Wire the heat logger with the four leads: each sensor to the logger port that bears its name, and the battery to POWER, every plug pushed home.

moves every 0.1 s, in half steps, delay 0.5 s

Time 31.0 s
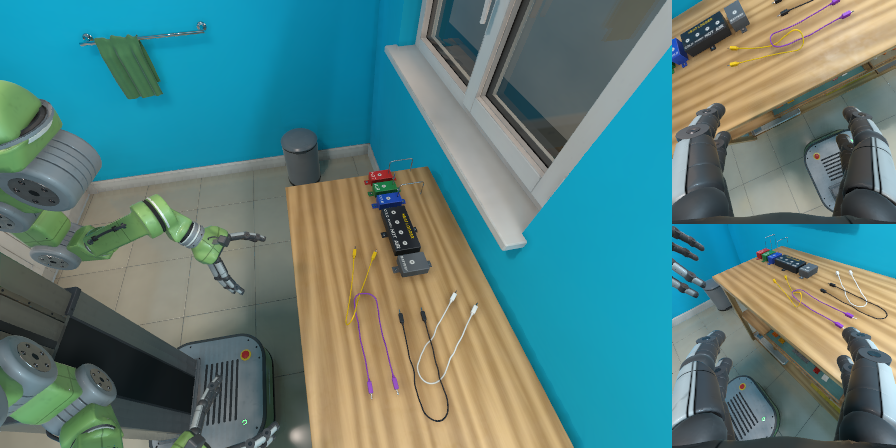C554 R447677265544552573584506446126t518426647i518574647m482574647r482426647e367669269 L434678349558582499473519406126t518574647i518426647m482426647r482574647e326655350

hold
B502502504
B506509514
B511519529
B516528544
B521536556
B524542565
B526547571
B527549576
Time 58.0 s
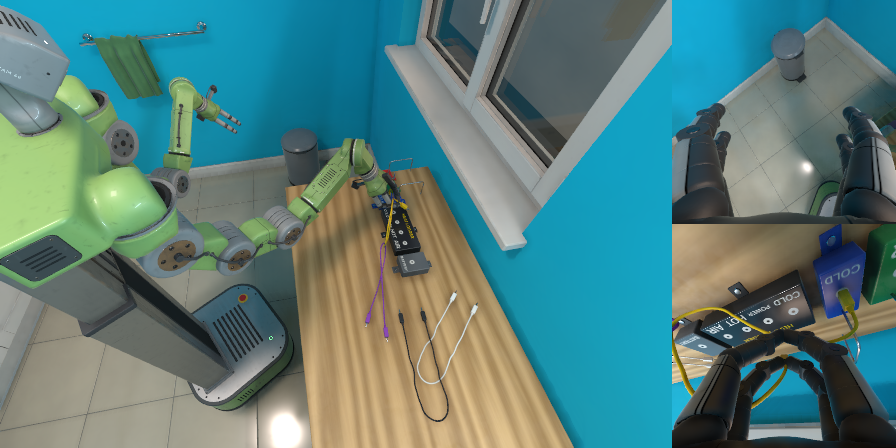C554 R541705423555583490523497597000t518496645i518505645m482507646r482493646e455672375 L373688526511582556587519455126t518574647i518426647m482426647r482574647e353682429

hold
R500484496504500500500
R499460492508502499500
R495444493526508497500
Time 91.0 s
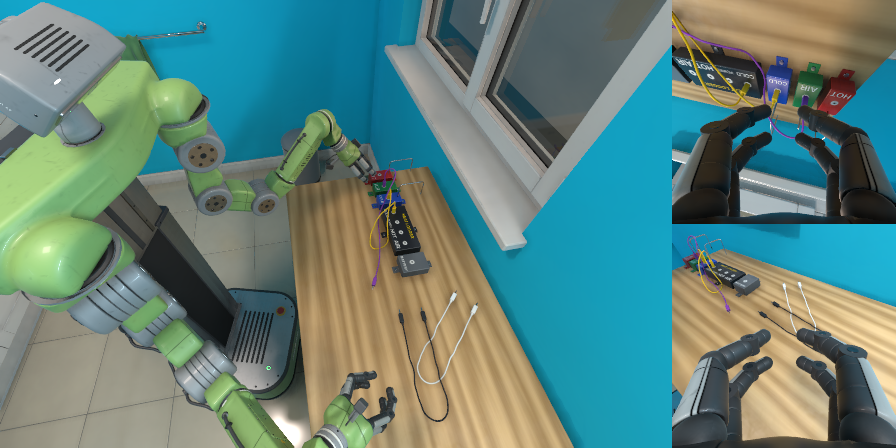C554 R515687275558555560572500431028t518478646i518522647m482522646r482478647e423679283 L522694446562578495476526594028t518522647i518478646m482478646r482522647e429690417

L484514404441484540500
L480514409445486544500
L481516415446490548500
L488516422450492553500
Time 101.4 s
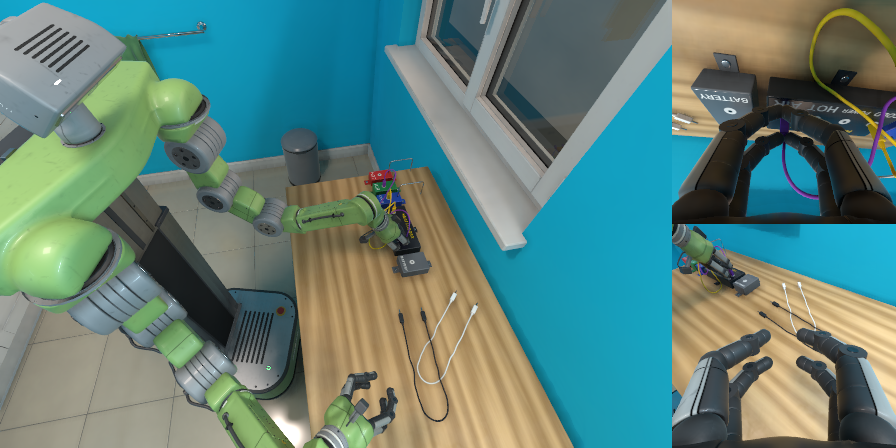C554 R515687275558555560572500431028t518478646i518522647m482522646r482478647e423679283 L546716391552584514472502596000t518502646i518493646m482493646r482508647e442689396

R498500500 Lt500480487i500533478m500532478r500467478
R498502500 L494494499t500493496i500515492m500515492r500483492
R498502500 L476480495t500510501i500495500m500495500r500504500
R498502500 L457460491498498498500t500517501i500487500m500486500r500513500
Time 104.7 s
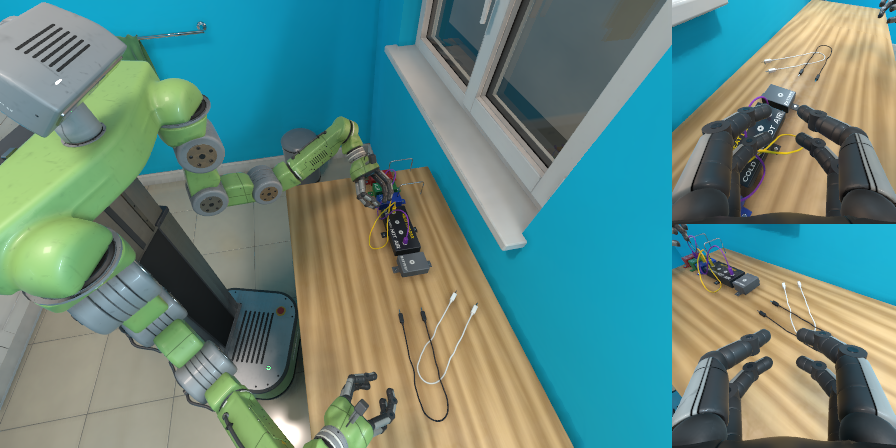C554 R515688275558555560572500431028t518478646i518522647m482522646r482478647e423680283 L528688409545555429416500446027t518522647i518478647m482478647r482522647e435676419

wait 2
B500499503
B500496513
B500491528
B501487542
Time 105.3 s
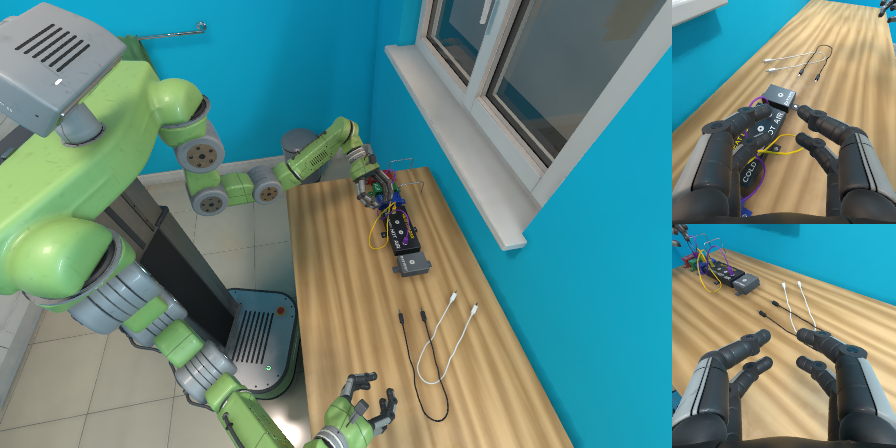C554 R515688275558555560572500431028t518478646i518522647m482522646r482478647e423680283 L528688409545555430416500446027t518522647i518478647m482478647r482522647e435676419

B501483555
B502480564
B502477572
B502476576
B502476577
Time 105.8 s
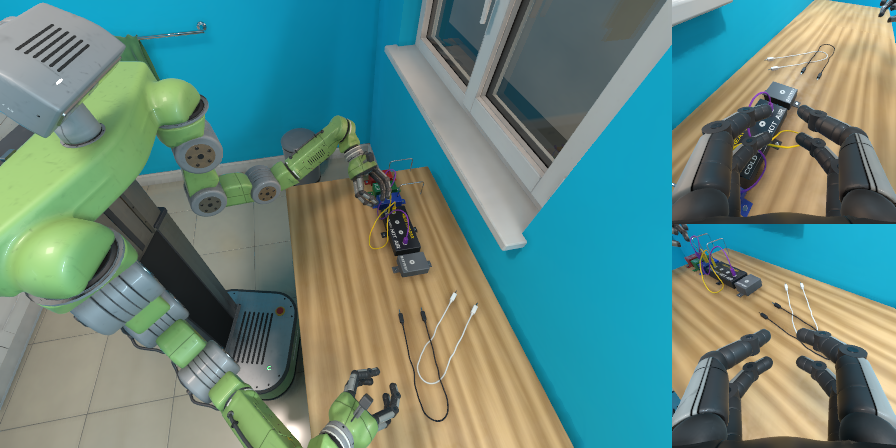C554 R518688278556555562575500434028t518478646i518522647m482522646r482478647e426680283 L526688413548555431418500443027t518522647i518478647m482478647r482522647e433676419

B502477574
B502478569
B502481559
B501485548
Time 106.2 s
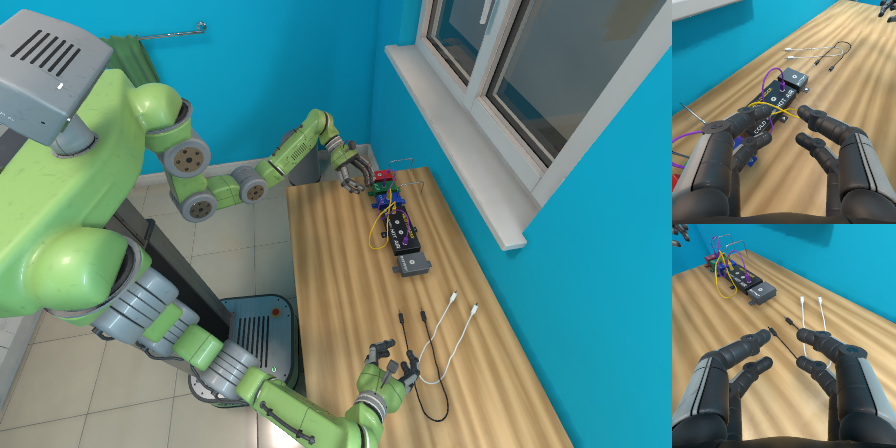C554 R530688296544555571585500448028t518478646i518522647m482522646r482478647e438680284 L514688430559555441429500430027t518522647i518478647m482478647r482522647e421676419

B501489535
B500494520
hold
hold
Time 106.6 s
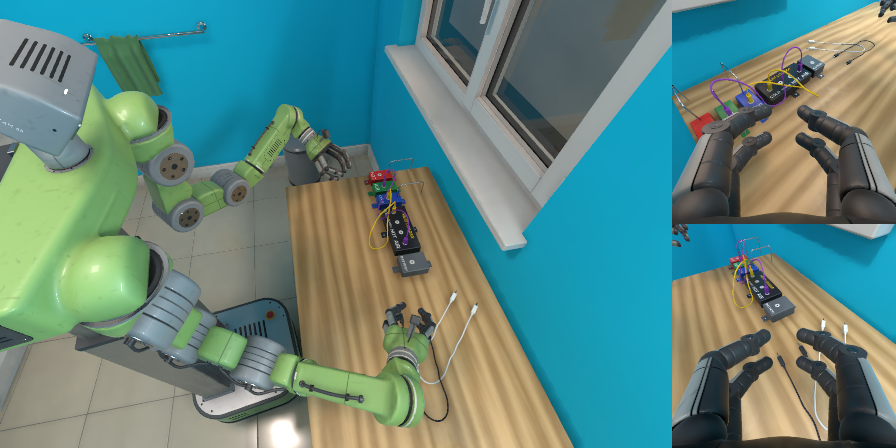C554 R540688318527555579594500467028t518478646i518522647m482522646r482478647e452679288 L496688446570555455446500416027t518522647i518478647m482478647r482522647e407676416

hold
hold
hold
R498516482500498500500
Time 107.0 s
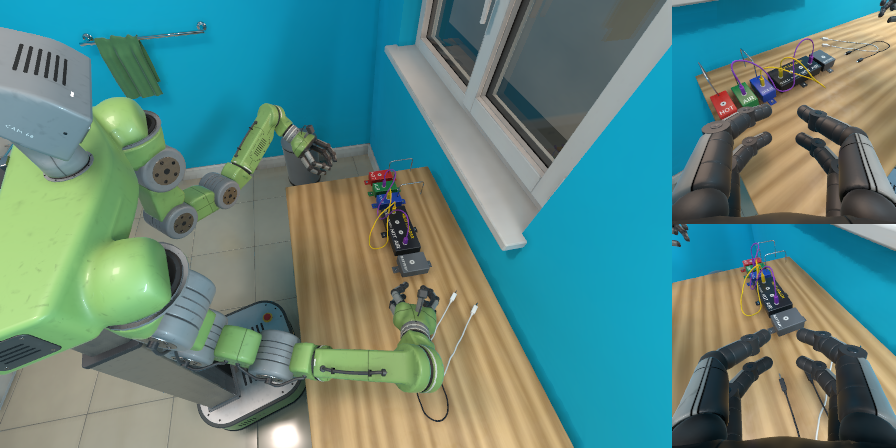C554 R543688331519555582597500478028t518478646i518522647m482522646r482478647e459679291 L485688453575555463455500411027t518522647i518478647m482478647r482522647e400676413

R494534463502494500500
R492558443504488498500
R493574435506484499500
R493590449506482499500
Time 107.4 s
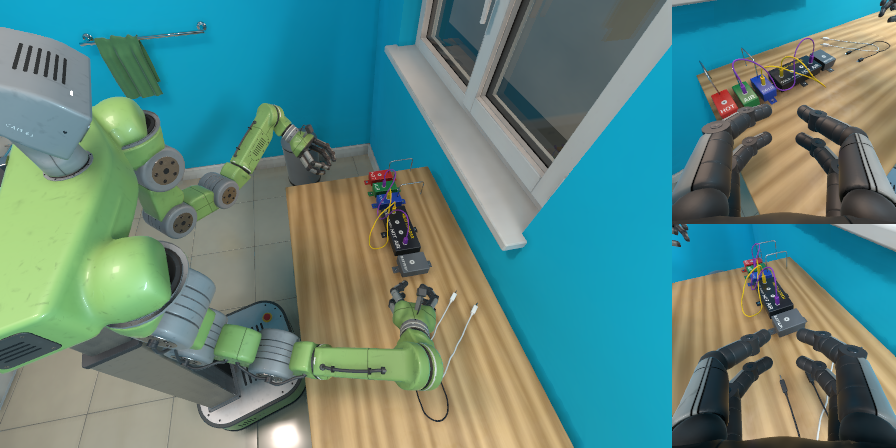C554 R543688331519555582597500478028t518478646i518522647m482522646r482478647e459680291 L485688453575555463455500411027t518522647i518478647m482478647r482522647e400676413

R497590474506484499500
R497574492502490500500
R498546502500494500500
R498520504
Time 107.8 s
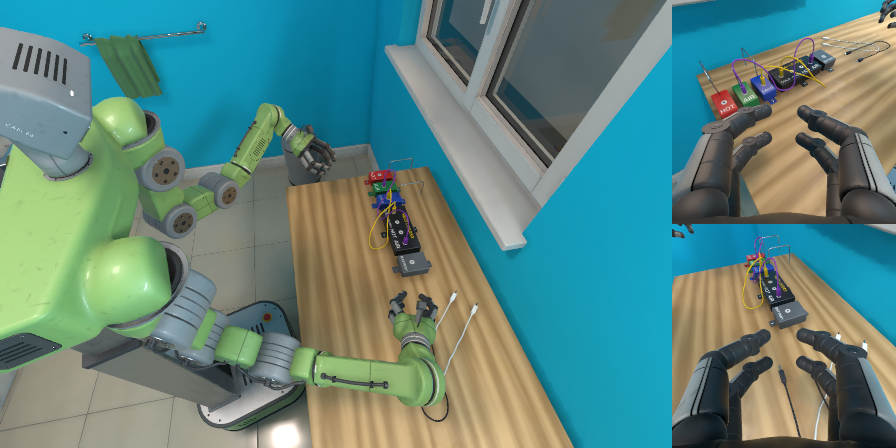C554 R542694325515554583598500482028t518478646i518522647m482522646r482478647e460680289 L485688453575555463455500411027t518522647i518478647m482478647r482522647e400676413

hold
hold
hold
R499508510500502500500
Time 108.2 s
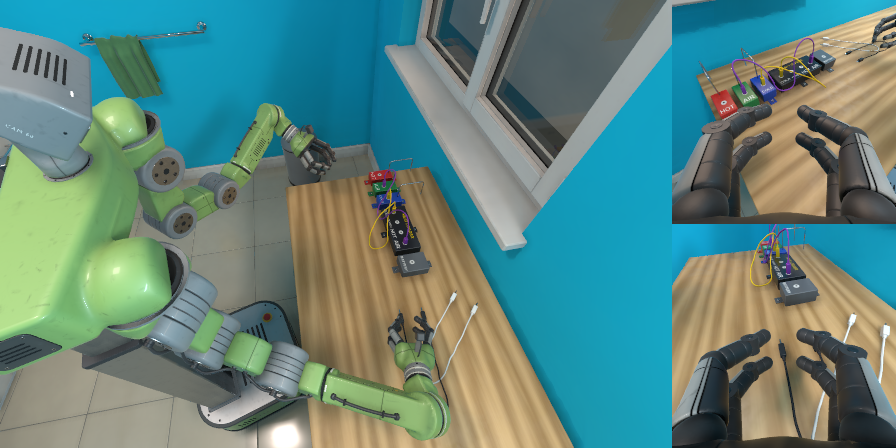C554 R541712317506550587600500493028t518478646i518522647m482522646r482478647e463683285 L485688453575555463455500411027t518522647i518478647m482478647r482522647e400676413

R500520520
R499528528500502500500
R501530528500504500500
R499532526
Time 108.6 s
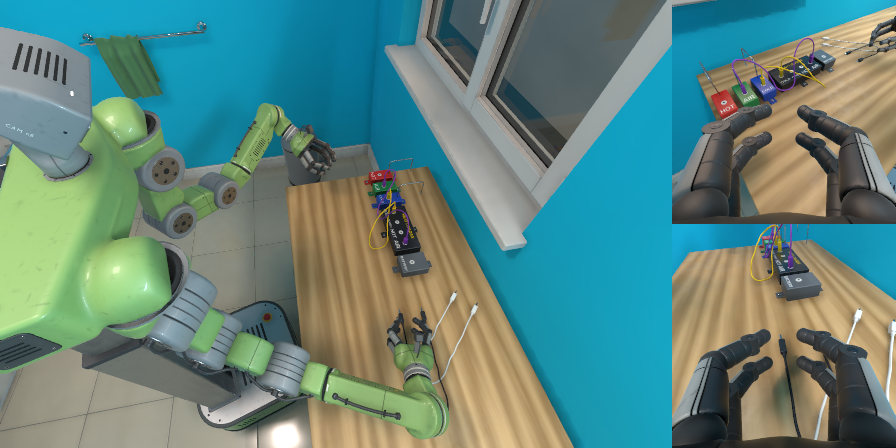C554 R541715318505550587600500494028t518478646i518522647m482522646r482478647e464684285 L485688453575555463455500411027t518522647i518478647m482478647r482522647e400676413

R498530518t500502500i500497500m500498500r500503500
R499522510t500504500i500495500m500496500r500505500
R497514506t500504500i500496500m500496500r500504500
R498506502t500504499i500494498m500494499r500506498
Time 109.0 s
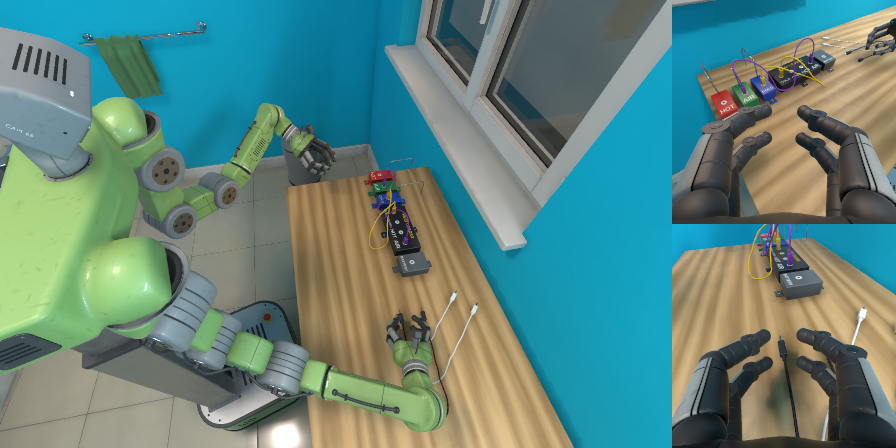C554 R541718321506550587600500493028t518478646i518522647m482522646r482478647e463685287 L485688453575555463455500411027t518522647i518478647m482478647r482522647e400676413

Rt500513495i500481492m500482493r500519492
Rt500518492i500473487m500473488r500528487
Rt500523488i500468481m500467481r500533481
Rt500522487i500471480m500466477r500534477
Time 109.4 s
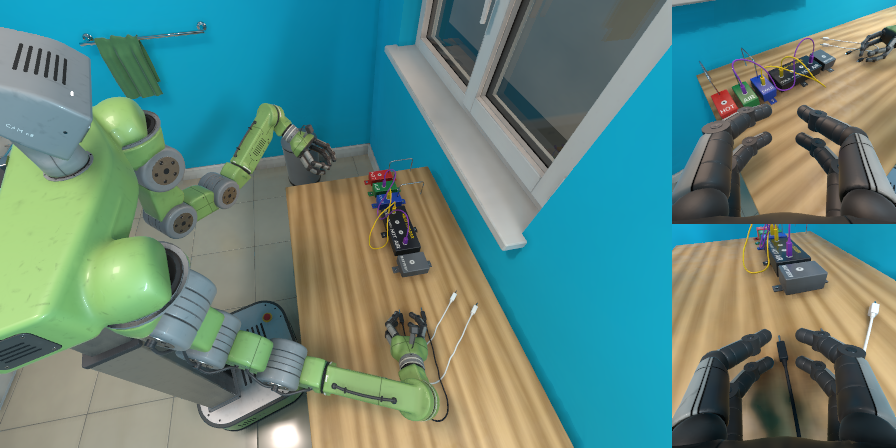C554 R542725326507550586600500492024t518480646i518520647m482521646r482480647e462687288 L485688453575555463455500411027t518522647i518478647m482478647r482522647e400676413

Rt500523487i500472481m500465476r500535476
Ri500472481m500464476
Rt500523486i500471480m500464475r500536475
Rm500463475
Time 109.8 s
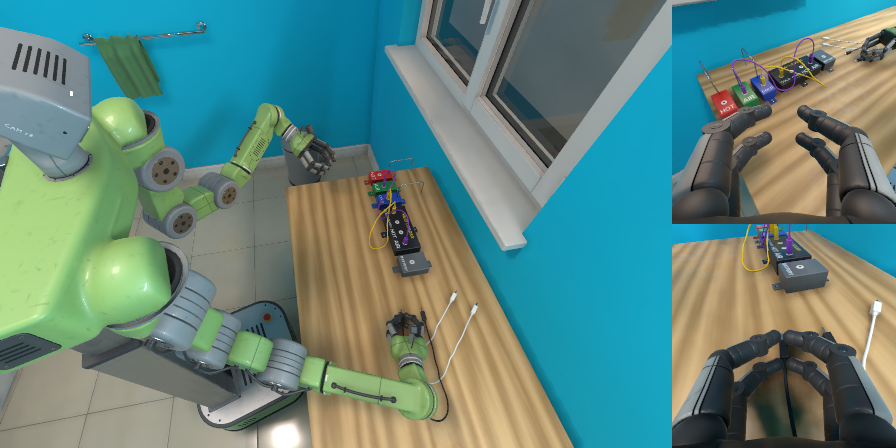C554 R541726326507550586600500492000t518492642i518504641m482509643r482492643e462688288 L485688453575555463455500411027t518522647i518478647m482478647r482522647e400676413

Rt500523486i500470479m500463474r500537474
hold
Rt500524485r500537473
Ri500470479
Rm500462473
hold
Ri500469478
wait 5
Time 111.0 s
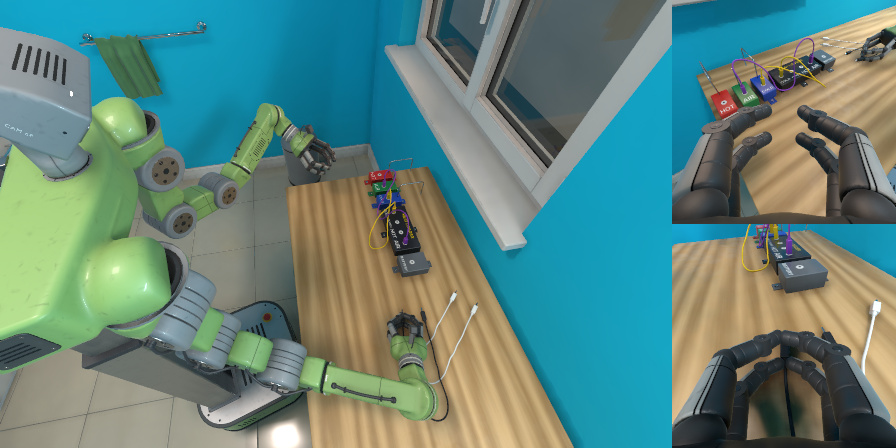C554 R542725326507550586600500492000t518493643i518502641m482509644r482492644e462688288 L485688453575555463455500411027t518522647i518478647m482478647r482522647e400676413

hold
hold
hold
hold
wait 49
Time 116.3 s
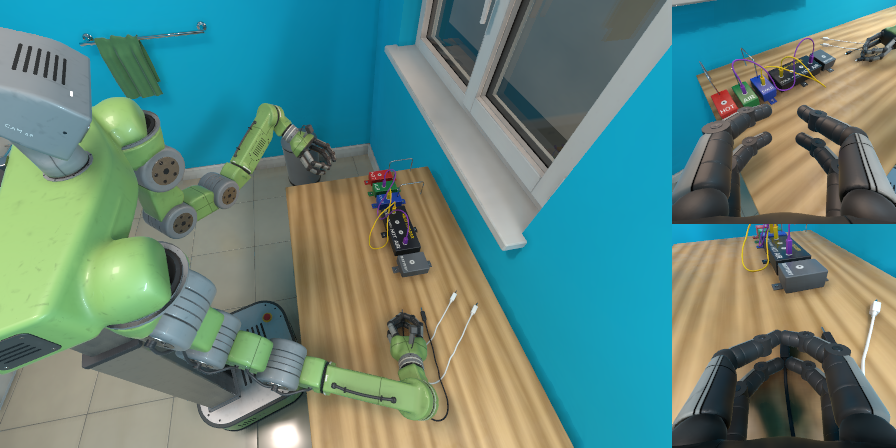C554 R542725326507550586600500492000t518493643i518502641m482509644r482492644e462688288 L485688453575555463455500411027t518522647i518478647m482478647r482522647e400676413

hold
hold
R498498502
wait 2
R498492500
R498470502500500498500
R495446510497500494500
R486426541486496476500
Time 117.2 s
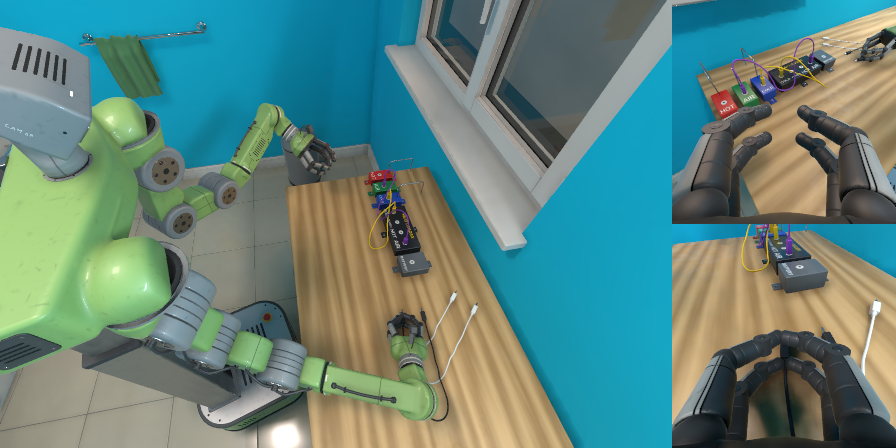C554 R541725326507550586600500492000t518493643i518502641m482509644r482492644e462688288 L485688453575555463455500411027t518522647i518478647m482478647r482522647e400676413

R474420574477492457500
R470426591468488446500
R474440592464486444500r500538472
R482452591460482445500e468514533 Le502498500
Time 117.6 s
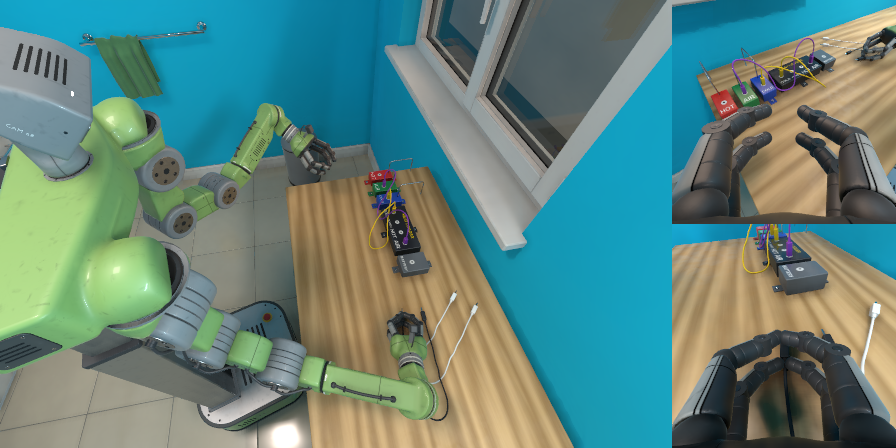C554 R541723326507550586600500492000t518493643i518502641m482509644r482492644e461687288 L485688453575555463455500411027t518522647i518478647m482478647r482522647e400676413

R486464589457480447500
R484472589453478451500
R481478586451476452500
R477484584448476458500
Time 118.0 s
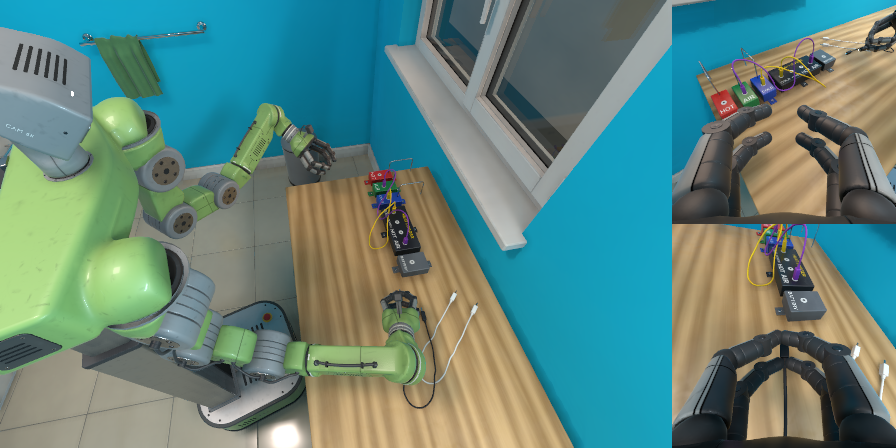C554 R538710336516558580598478496000t518493643i518502641m482509644r482492644e451688295 L485688453575555463455500411027t518522647i518478647m482478647r482522647e400676413

R475488582448474462500
R477494580445472466500
R481498580443472470500
R489498583440472475500m500462472
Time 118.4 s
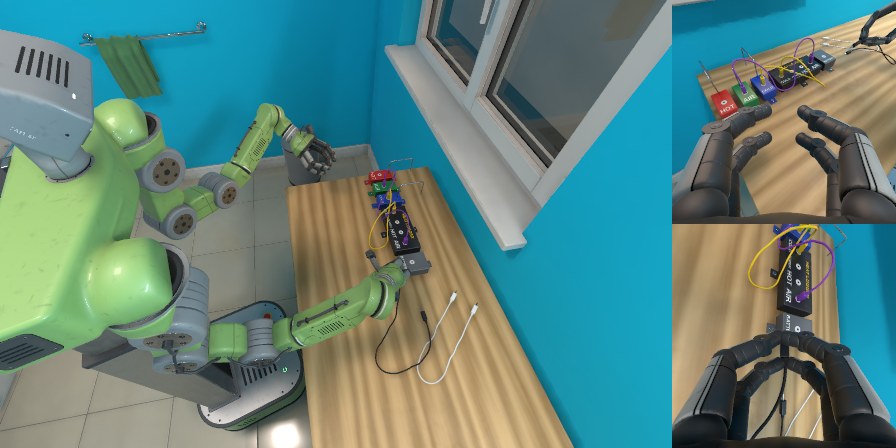C554 R535702355532570564581445520000t518493643i518502641m482509645r482493644e446690301 L485688453575555463455500411027t518522647i518478647m482478647r482522647e400676413

R494500588438470479500
R506504595437468485500
R520508595439468489500
R550520576442472494500
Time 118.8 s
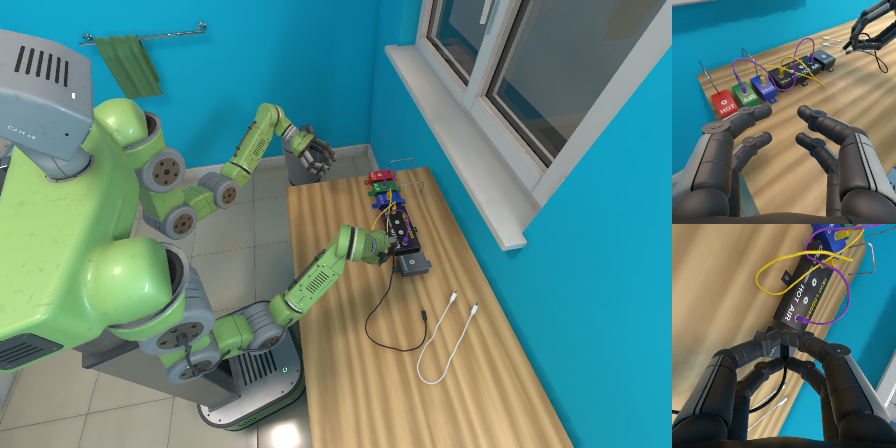C554 R530699374546579540552439560000t518493643i518502641m482509645r482493644e447689311 L485688453575555463455500411027t518522647i518478647m482478647r482522647e400676413

R573534548452476499500
R568534522472486501500
R546524505490494499500
R523512496
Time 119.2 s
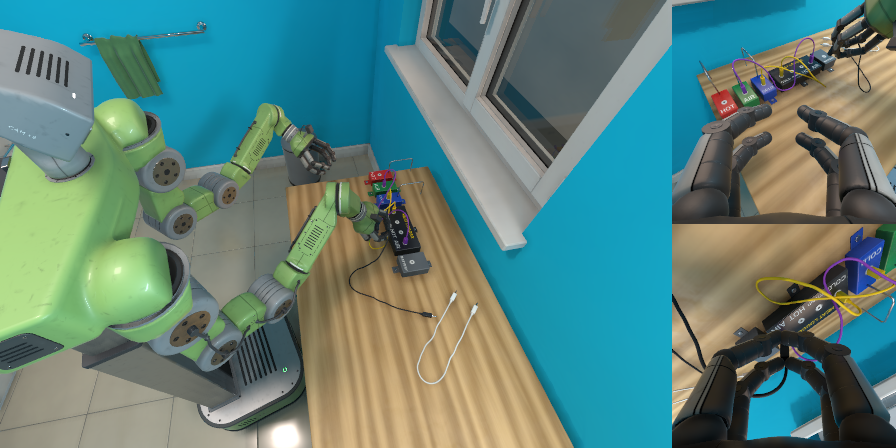C554 R529700392553583515527467590000t518493643i518502641m482509645r482493644e452682329 L485688453575555463455500411027t518522647i518478647m482478647r482522647e400676413

hold
R500500496502500500500
hold
hold
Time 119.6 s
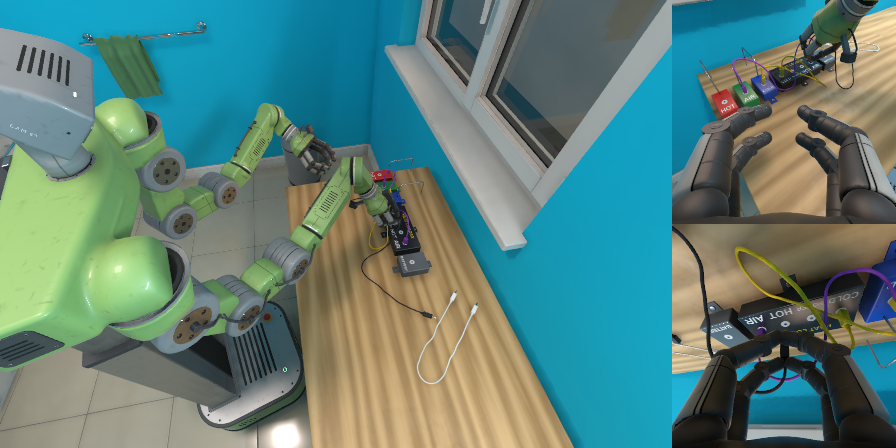C554 R541706404554584494511500599000t518493643i518502641m482509645r482493644e462670346 L485688454575555463455500411027t518522647i518478647m482478647r482522647e400676413

hold
hold
R499498494
R501498494
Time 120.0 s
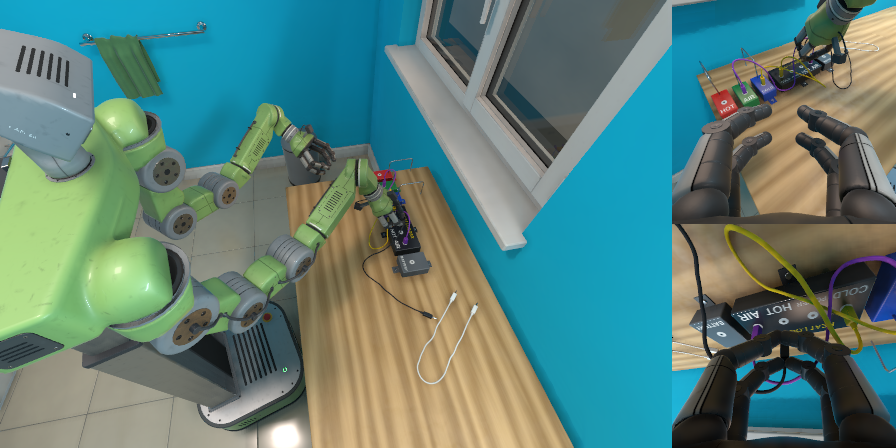C554 R543707404555583494510500599000t518493643i518502641m482509645r482493644e464670347 L485688453575555463455500411027t518522647i518478647m482478647r482522647e400676413

hold
hold
hold
hold
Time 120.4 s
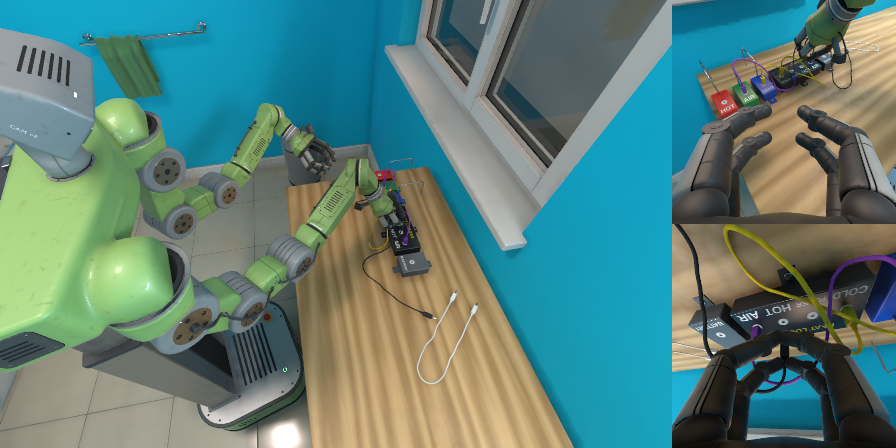C554 R544707404555584494510500599000t518493643i518502641m482509645r482493644e464670347 L485688453575555463455500411027t518522647i518478647m482478647r482522647e400676413

hold
hold
hold
hold
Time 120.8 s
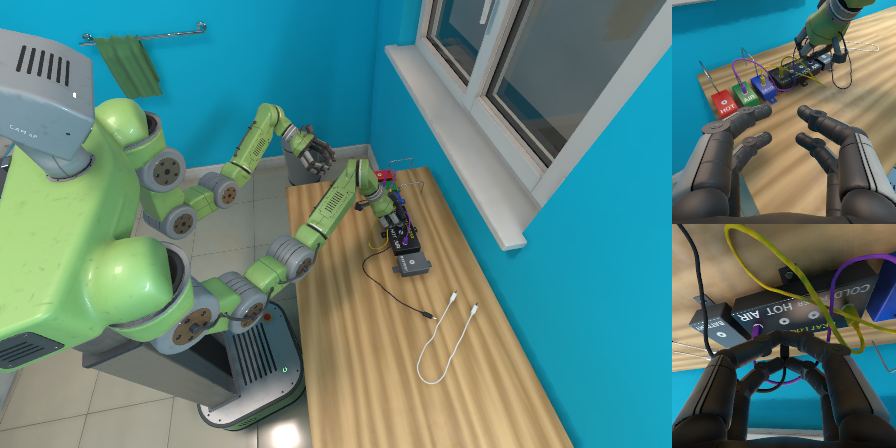C554 R544707404555584494510500599000t518493643i518502641m482509645r482493644e464670347 L485688453575555463455500411027t518522647i518478647m482478647r482522647e400676413

hold
hold
hold
hold
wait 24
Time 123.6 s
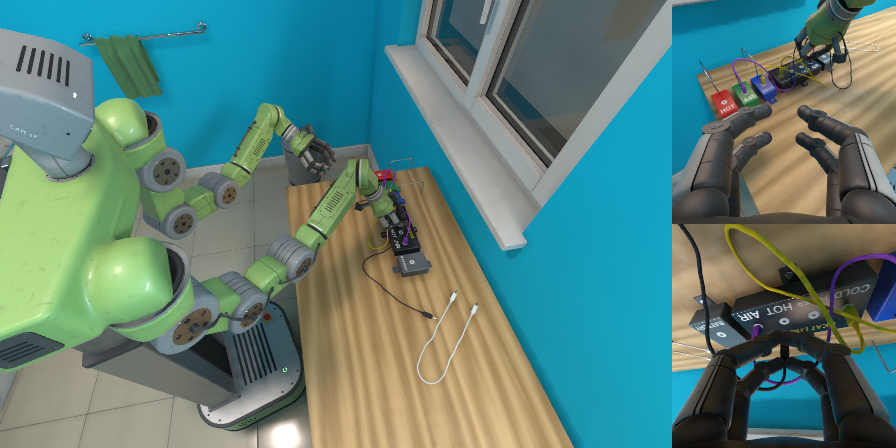C554 R544707404555584494510500599000t518493643i518502641m482509645r482493644e464670347 L485688453575555463455500411027t518522647i518478647m482478647r482522647e400676413

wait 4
R498510498
R498520498
R498516498
hold
hold
hold
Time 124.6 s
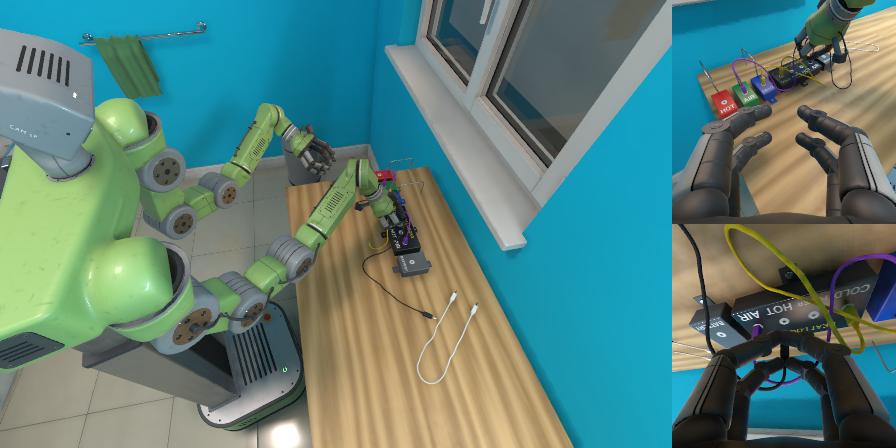C554 R544707404555583494510500599000t518493643i518502641m482509645r482493644e464670347 L485688453575555463455500411027t518522647i518478647m482478647r482522647e400676413

hold
hold
hold
hold
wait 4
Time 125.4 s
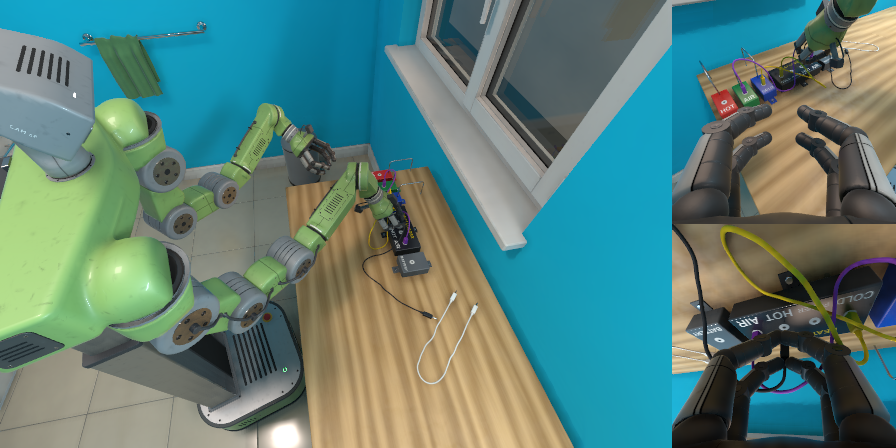C554 R544710404555584494510500599000t518493643i518502641m482509645r482493644e464671346 L485688453575555463455500411027t518522647i518478647m482478647r482522647e400676413

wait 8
R496506498501500492500
R494510497500500486500
R494508497
R498502500
R500502498
R498504498
R498506496
R498506498
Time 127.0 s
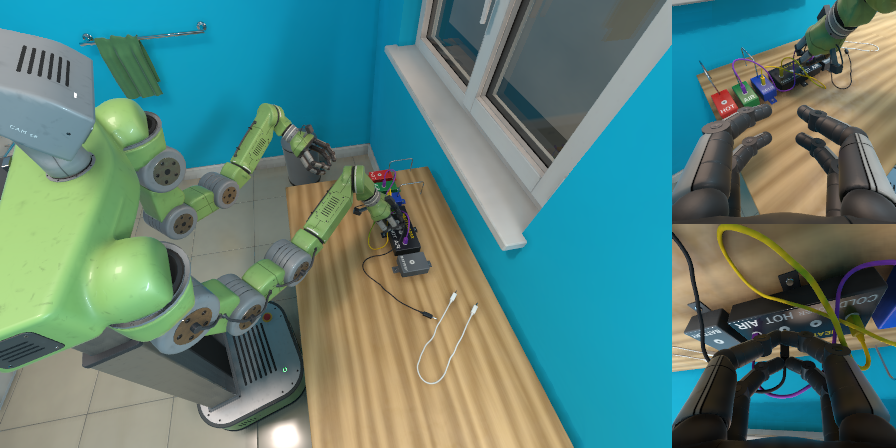C554 R543712404559580494510500599000t518493643i518502641m482509645r482493644e462673346 L485688453575555463455500411027t518522647i518478647m482478647r482522647e400676413

R500506498
R498506498
R498506498
hold
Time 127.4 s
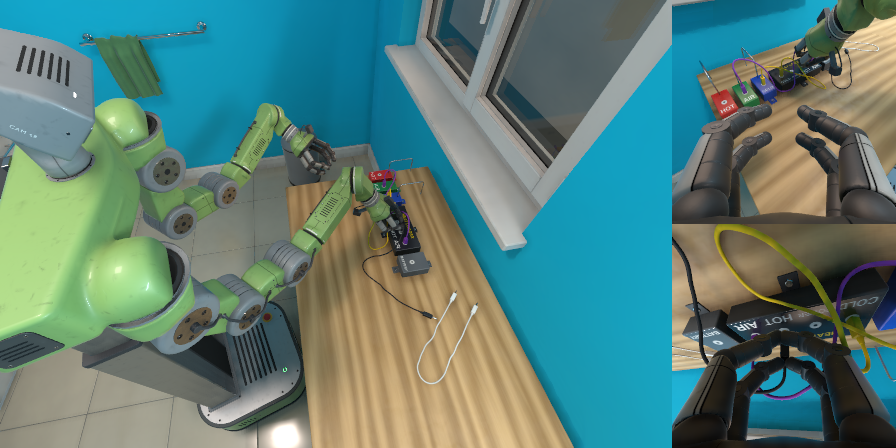C554 R543713404560580494510500599000t518493643i518502641m482509645r482493644e461674346 L485688453575555463455500411027t518522647i518478647m482478647r482522647e400676413

hold
R500512496
R500520496
R498524496
